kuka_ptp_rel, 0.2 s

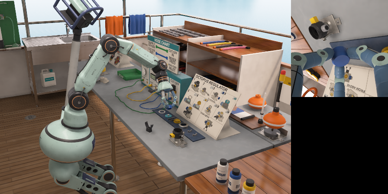R joints -5 15 98 -45 61 -23, 497 -106 154, 11 -59 -80, 64 66 -40, 25, tips 0 -19 145, 19 11 146, -18 10 146. Torso joints 154. Base. Camera 50 -1683 883, 17 91 -38, 98 -19 0

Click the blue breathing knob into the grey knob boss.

PTP_REL {A1 -0.65, A2 2.91, A3 0.68, A4 -6.20, A5 2.80, A6 -4.25}
GRIP(10.5)
